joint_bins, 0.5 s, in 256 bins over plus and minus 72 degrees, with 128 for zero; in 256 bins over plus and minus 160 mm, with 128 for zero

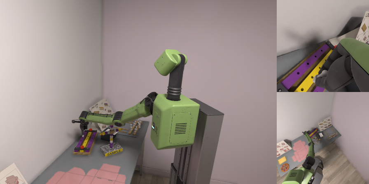R joints 34 41 47 -72 66, 506 -636 164, 0 1 -100, 6 -100 -1, 0, tips 16 36 124, 16 56 125, 6 45 63, -11 43 55. Torso joints 822. Base. Camera 420 694 895, -26 -93 -26, -97 25 6

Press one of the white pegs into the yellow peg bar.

128 128 128 128 128 0 128 128 128 128 128 128 128 128 128 128 128 128 90 128 128 128
